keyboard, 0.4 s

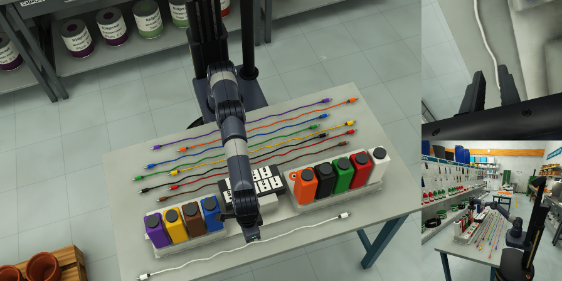R -6 1363 508, 2 100 -6, -27 7 96, 20. Base. Camera 1443, -8 83 54, 100 10 0

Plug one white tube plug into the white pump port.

> a1 f44 s2
